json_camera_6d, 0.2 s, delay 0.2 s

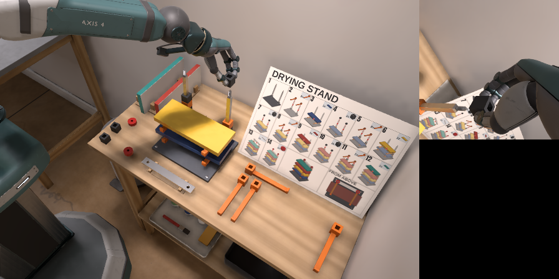R 50 -167 861, 38 74 55, 55 -66 51, 19, tips 15 31 124, 24 65 125, 7 65 124. Base. Camera 874, 1 -61 -79
{"arm": {"position": [0.050, -0.167, 0.861], "rotation": [-0.744, -0.106, 0.660, 0.549, -0.660, 0.512], "gripper": 0.019, "thumb": [0.015, 0.031, 0.124], "index": [0.024, 0.065, 0.125], "middle": [0.007, 0.065, 0.124]}, "base": [0.000, 0.000, 0.000]}

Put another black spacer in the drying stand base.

{"arm": {"position": [0.054, -0.151, 0.876], "rotation": [-0.742, -0.108, 0.662, 0.552, -0.659, 0.511], "gripper": 0.004, "thumb": [0.017, 0.056, 0.114], "index": [0.022, 0.052, 0.121], "middle": [0.006, 0.051, 0.118]}, "base": [0.000, 0.000, 0.000]}
